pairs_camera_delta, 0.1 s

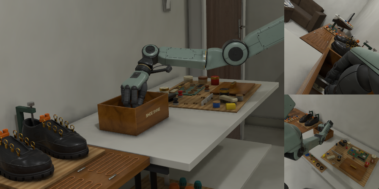R -26 66 1462, -4 100 4, -55 1 -84, 0, tips 20 48 149, 30 65 150, 8 66 149, -13 52 67. Base. Camera 481, -5 -97 -24

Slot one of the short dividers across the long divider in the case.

position x=+0 y=+0 z=+0 rotation rx=+0.0 ry=-0.1 rz=-0.1 grip=+1 thumb thumb_x=+4 thumb_y=+28 thumb_z=-12 index index_x=-3 index_y=-16 index_z=-7 middle middle_x=+0 middle_y=-11 middle_z=-5 ring ring_x=+0 ring_y=+0 ring_z=+0
